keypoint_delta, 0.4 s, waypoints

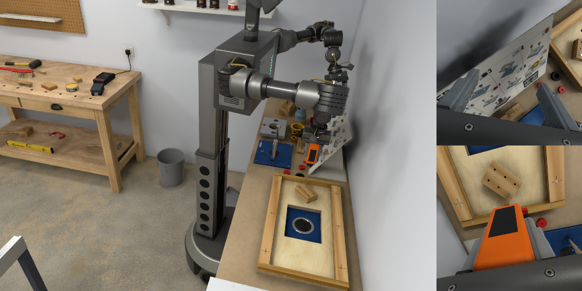R 436 824 1152, 1 100 3, -97 0 24, 42. L 624 694 1464, 23 87 -44, -89 0 -46, 80. Base. Camera 1064, 1 56 83, 100 -2 0

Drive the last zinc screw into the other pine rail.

R500521499489500502509500497 L500500500 B500500500
